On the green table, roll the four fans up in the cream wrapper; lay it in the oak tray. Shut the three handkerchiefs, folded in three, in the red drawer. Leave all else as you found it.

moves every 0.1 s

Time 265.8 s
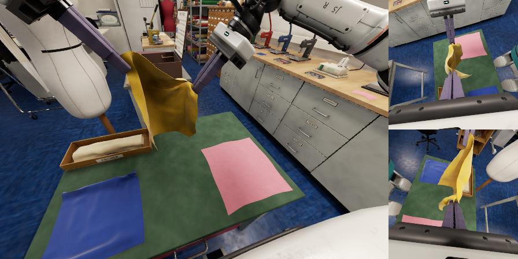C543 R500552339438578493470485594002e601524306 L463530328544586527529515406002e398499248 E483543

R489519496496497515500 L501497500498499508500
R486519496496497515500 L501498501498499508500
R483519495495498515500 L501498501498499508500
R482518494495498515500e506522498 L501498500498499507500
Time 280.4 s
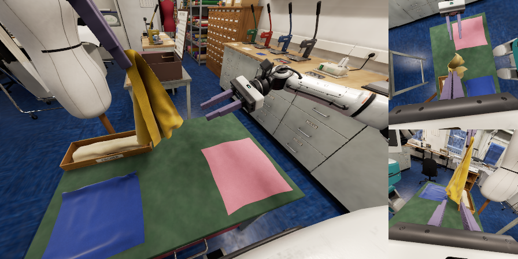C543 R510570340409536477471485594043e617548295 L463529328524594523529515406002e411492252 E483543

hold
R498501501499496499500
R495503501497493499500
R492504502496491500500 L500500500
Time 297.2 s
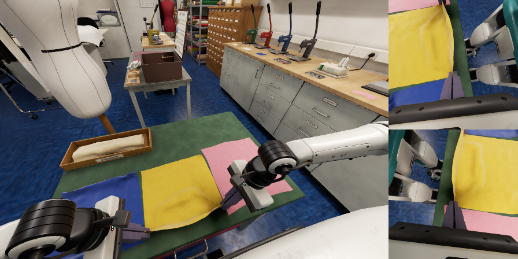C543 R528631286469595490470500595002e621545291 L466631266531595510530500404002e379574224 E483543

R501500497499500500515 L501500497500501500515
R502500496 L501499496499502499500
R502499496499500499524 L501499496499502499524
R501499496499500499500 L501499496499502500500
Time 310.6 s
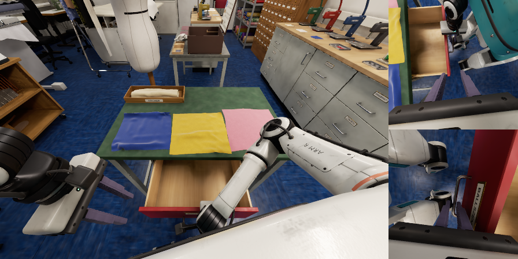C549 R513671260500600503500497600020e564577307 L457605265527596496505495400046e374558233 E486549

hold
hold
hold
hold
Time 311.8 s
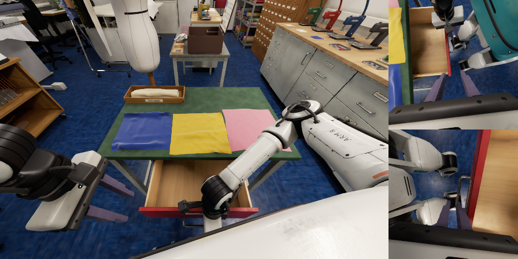C549 R514655259497598479502521598019e575566311 L457605267527596496506495400046e375558234 E486549

R505468501493500502500 L503501511500500501500
R507467502495501502505 L504501514500500502500
R508467504497501502500 L505501517501500503500
R509469507499500502509 L506502520501500503500
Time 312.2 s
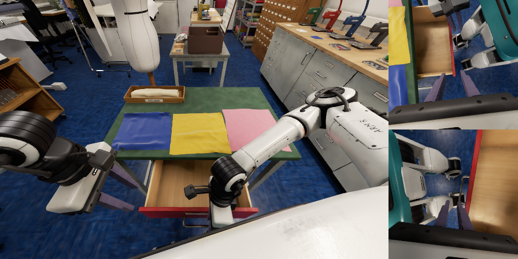C549 R517640260493596473502528596028e585556311 L459605273524597497505495400046e378559241 E486549

R511473511 L506502523501500503500
R512476516500500500506e520476495 L506503525501500504500
R514477524501500499500 L508504526501500504500
R516478532503499499506 L508504527502500503500
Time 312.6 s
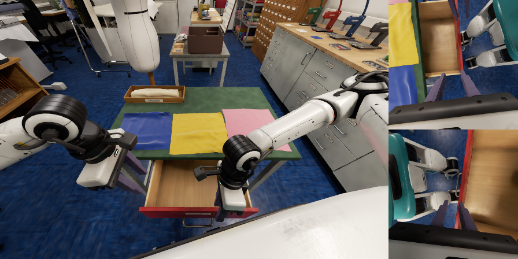C549 R522630267492596473502527596034e596545309 L462606283519598497506496400046e384560252 E486549

R517479539504499499500 L509504529502500503500
R516481543504499499505 L509505530502501504500
R516485546504499500500 L509506531502501504500
R516488547504499500500 L510506531501500503500
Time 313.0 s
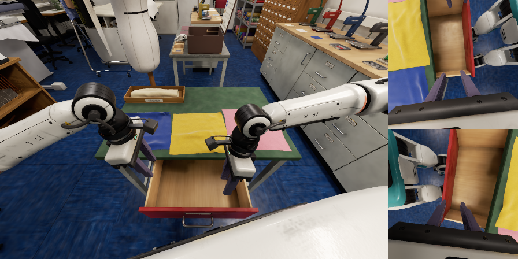C549 R530621288493598480500520598045e607538302 L466609298513599499505498400046e393560261 E486549

R514492545505499499500 L510506531501500503500
R511496542505499498500e502493498 L509506531501500503500
R509499542505499499500e499493500 L509507532501500503500
R509502542504499499500 L510509534501500503500
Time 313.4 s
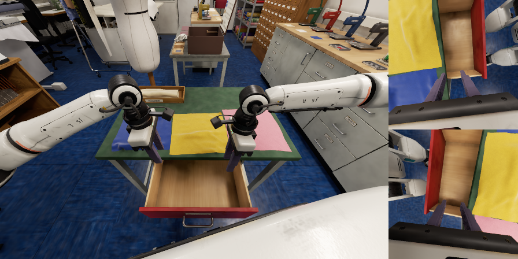C549 R535620308494599486499514599045e610536300 L470613312508600499504498400046e403560270 E486549

R508504543505499498500 L511511536501500503500
R507504544505499498500 L510512538502500503500
R507505544505499498500 L510511538502500502500
R507505542505499498500 L510511536501499502500
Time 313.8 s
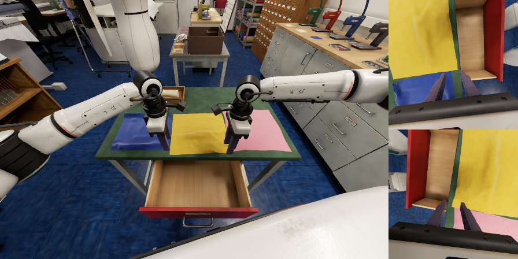C549 R538622327497600492497508600045e607537302 L475618328504600499505499400046e415559277 E486549

R505505538505499499500 L510511533501499502500
R505504534505500499500 L508510530501500502500
R504503528504500499500 L506508525502500502500
R503503521503500499500 L505506519
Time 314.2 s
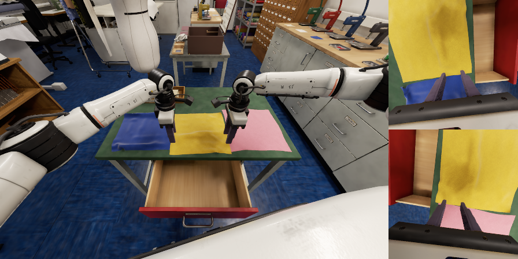C549 R540624341499600498497502600045e604538304 L478622340501600499505499400046e428557282 E486549

R501502511 L503503510501500501500
L501501503
hold
hold
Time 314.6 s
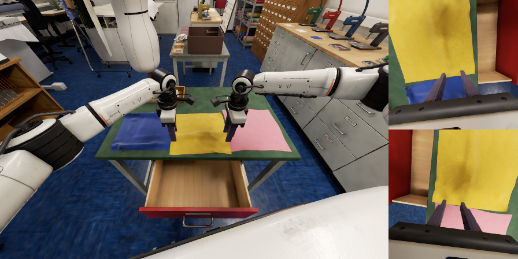C549 R540624342499600499497501600045e603538305 L478622342500600500505500400046e432556283 E486549

hold
hold
R500503501 L500504501
R499506501500500500503 L500508501
R499509501 L500511500
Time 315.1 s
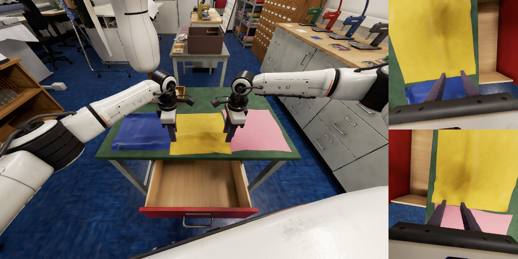C549 R540625343499600499497501600045e602538305 L478624342500600500505500400046e432557283 E486549

R498509502501500499500 L500512500
R498510502e496500502 L500512501
R498510501 L499511501500501499500
R499508501 L499509500
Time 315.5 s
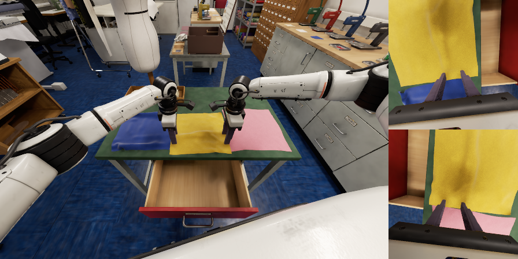C549 R539629343500600500497500600048e600539306 L478629342500600500504500400046e432559282 E486549

R499506501 L500507500
L500505501
hold
L500500500
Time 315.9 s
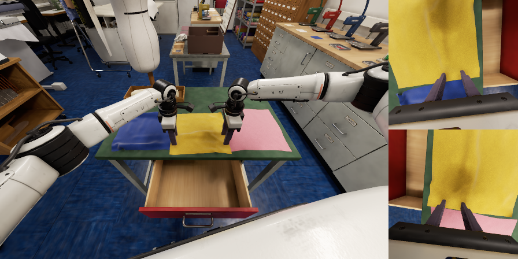C549 R539631344500600500497500600048e600540307 L478631342501600500504500400046e433560282 E486549

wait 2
R500501500 L500501500
R500502500
R500502500 L500502500
R500502500 L500502500500500500503
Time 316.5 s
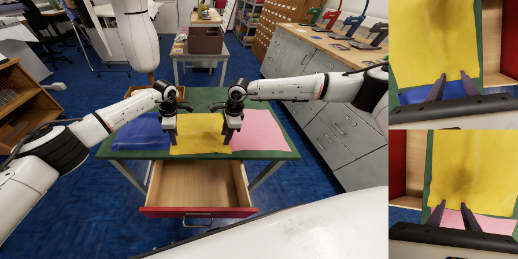C549 R539631344500600500497500600048e600540307 L478631342501600500504500400046e433560282 E486549

R500503500
R500503500500499500490 L500502500500500500490
R500503500500499500490 L500503500500500500490
R500503500500500500490 L500503500500500500490
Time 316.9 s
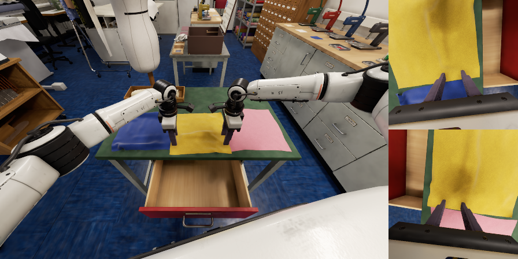C549 R539631344500600500496500600048e600540307 L478631342501600500504500400044e433560282 E486549

L500502500500500500490
R500503501500500500490 L500502500500500500490
R500503501500500500490 L500503500500500500490
R500503500501500500490 L500503500501500500490
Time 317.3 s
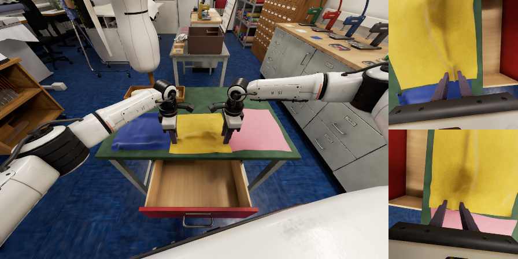C549 R539631344500600500496500600038e600540307 L478631342501600500504500400027e433560282 E486549

hold
R501503500500500500492 L499502501500500500500
hold
hold
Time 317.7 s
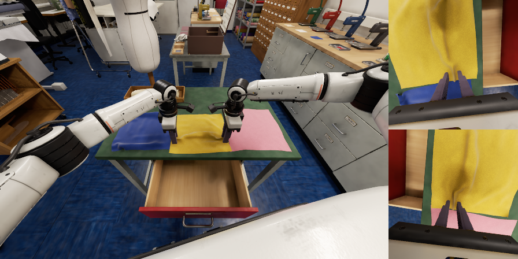C549 R539631344500600500496500600021e600540307 L478631342501600500504500400029e433560282 E486549

L500503500500500500493
L500503500500500500504
hold
R501504501500500500503
L499503501
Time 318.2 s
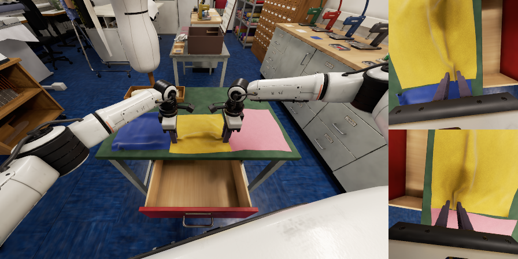C549 R539631344500600500496500600022e600540307 L478631342501600500504500400023e433560282 E486549

R501504501500500500490 L499503501500500500490
R501503501500500500490 L499503501500500500490
R501504500500500500490 L499503501500500500490
R501504500500500500490 L500503501500500500492
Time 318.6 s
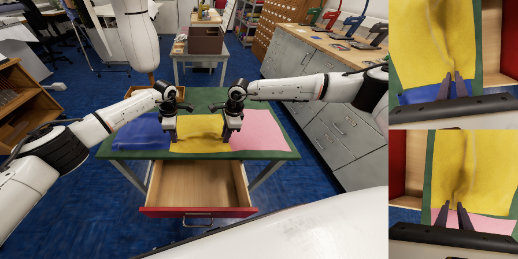C549 R539631344500600500496500600019e600540307 L478631342501600500504500400013e433560282 E486549

R501503500500500499490 L500503501500500500493
R501503500500500499494 L500503501500500500493
R501504500500500500494
R501504500500500500493
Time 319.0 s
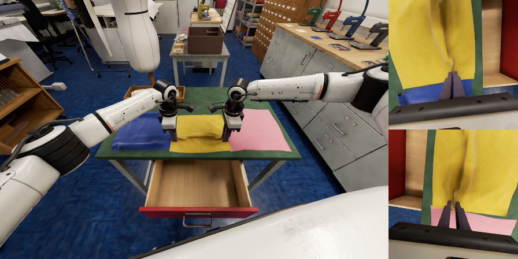C549 R539631344500600501496499600014e600540307 L478631342501600500504500400004e433560282 E486549

R501504500500500500493
R501504500499500500493
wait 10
R501505500
hold
hold
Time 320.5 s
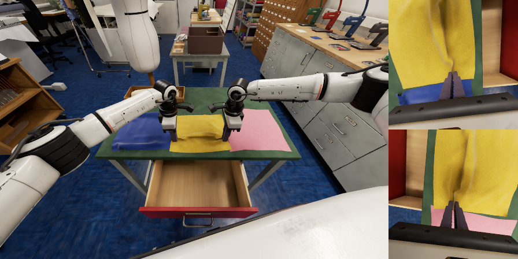C549 R539631344500600500496500600006e600540307 L478631342501600500504500400004e433560282 E486549

R501504500
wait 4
R501505500
hold
hold
R501504500
hold
hold
hold
R501505500
hold
hold
R501504500
hold
hold
hold
R501505500
hold
hold
R501504500
hold
hold
hold
R501505500
hold
hold
R501504500
hold
hold
hold
R501505500
hold
hold
R501504500 L500502501
L499501501
R501503500
L500500501501500500495
R501502500
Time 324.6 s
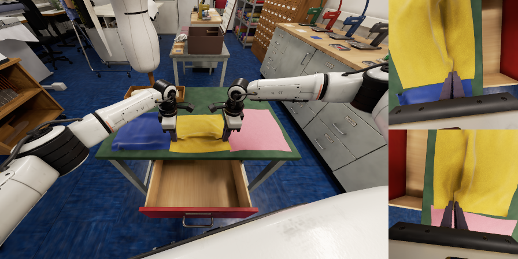C549 R539631344500600500496500600006e600540307 L478631342501600500504500400003e432560282 E486549

hold
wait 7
L500501501
hold
hold
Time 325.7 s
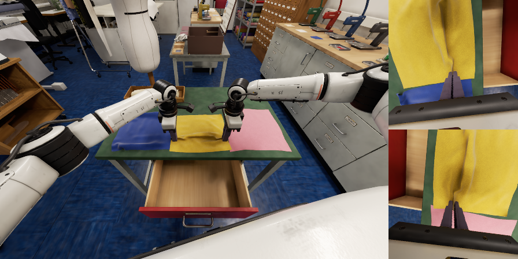C549 R539631344500600500496500600006e600540307 L478631342501600501504501400002e432560282 E486549

hold
R501502500
hold
hold
hold
R501502500500500500505
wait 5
R500501500500500500495
R500501500500500500495
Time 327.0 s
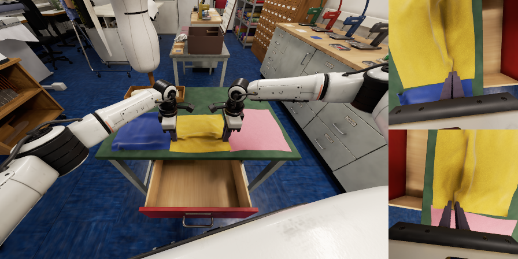C549 R539631344500600500496500600011e600540307 L478631342500600500504500400002e432560282 E486549

R500501500500500500495
hold
R500501500500500500495
hold
hold
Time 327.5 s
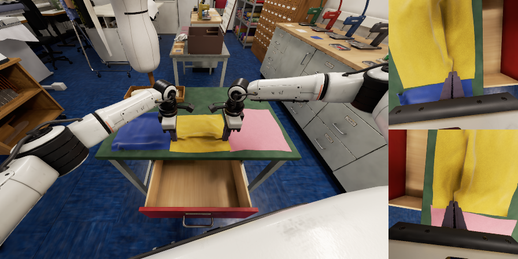C549 R539631344500600500496500600002e600540307 L478631342500600501504500400002e432560282 E486549

hold
hold
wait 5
R500493500500501500500 L500492500
R500484499 L500483500500501500500
